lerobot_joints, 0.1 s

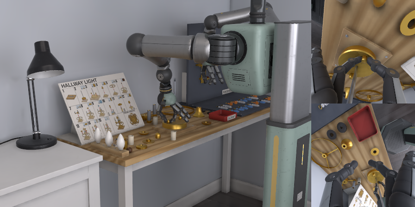R joints 125 49 -122 115 -76 17 -6, 482 -277 215, 0 -1 -100, -93 37 0, 25, tips 0 -22 145, 23 100 131, 0 20 146, -23 102 129. L joints 93 20 -109 98 -62 1 12, 502 20 61, 1 -17 -99, 91 41 -6, 9, tips 0 17 144, 23 -97 133, 0 -9 146, -23 -97 134. Torso joints 696. Base. Camera -854 1641 630, 65 -73 -23, -75 -66 0
{"right_j1.pos": 124.6, "right_j2.pos": 48.8, "right_j3.pos": -122.2, "right_j4.pos": 115.0, "right_j5.pos": -76.3, "right_j6.pos": 17.4, "right_j7.pos": -6.1, "right_grip.pos": 20, "right_thumb_x.pos": 0.0, "right_thumb_y.pos": -22.4, "right_thumb_z.pos": 145.0, "right_index_x.pos": 23.0, "right_index_y.pos": 100.4, "right_index_z.pos": 131.2, "right_middle_x.pos": 0.0, "right_middle_y.pos": 20.5, "right_middle_z.pos": 146.3, "right_ring_x.pos": -23.0, "right_ring_y.pos": 102.4, "right_ring_z.pos": 129.3, "left_j1.pos": 92.5, "left_j2.pos": 20.1, "left_j3.pos": -108.8, "left_j4.pos": 98.3, "left_j5.pos": -62.2, "left_j6.pos": 1.1, "left_j7.pos": 12.1, "left_grip.pos": 7, "left_thumb_x.pos": 0.0, "left_thumb_y.pos": 17.4, "left_thumb_z.pos": 143.8, "left_index_x.pos": 23.0, "left_index_y.pos": -97.5, "left_index_z.pos": 133.5, "left_middle_x.pos": 0.0, "left_middle_y.pos": -9.3, "left_middle_z.pos": 146.2, "left_ring_x.pos": -23.0, "left_ring_y.pos": -97.2, "left_ring_z.pos": 133.5, "t1.pos": 696.3, "forward.pos": 0.0, "left.pos": 0.0, "turn_left.pos": 0.0}

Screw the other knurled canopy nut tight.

{"right_j1.pos": 124.6, "right_j2.pos": 48.8, "right_j3.pos": -122.2, "right_j4.pos": 115.0, "right_j5.pos": -76.3, "right_j6.pos": 17.4, "right_j7.pos": -6.1, "right_grip.pos": 20, "right_thumb_x.pos": 0.0, "right_thumb_y.pos": -22.5, "right_thumb_z.pos": 144.9, "right_index_x.pos": 23.0, "right_index_y.pos": 103.7, "right_index_z.pos": 127.9, "right_middle_x.pos": 0.0, "right_middle_y.pos": 20.4, "right_middle_z.pos": 146.7, "right_ring_x.pos": -23.0, "right_ring_y.pos": 101.7, "right_ring_z.pos": 130.1, "left_j1.pos": 93.5, "left_j2.pos": 19.7, "left_j3.pos": -110.1, "left_j4.pos": 98.4, "left_j5.pos": -61.3, "left_j6.pos": 1.6, "left_j7.pos": 3.0, "left_grip.pos": 0, "left_thumb_x.pos": 0.0, "left_thumb_y.pos": 10.4, "left_thumb_z.pos": 141.8, "left_index_x.pos": 23.0, "left_index_y.pos": -91.5, "left_index_z.pos": 138.5, "left_middle_x.pos": 0.0, "left_middle_y.pos": 3.7, "left_middle_z.pos": 140.2, "left_ring_x.pos": -23.0, "left_ring_y.pos": -91.2, "left_ring_z.pos": 138.5, "t1.pos": 696.3, "forward.pos": 0.0, "left.pos": 0.1, "turn_left.pos": 0.0}
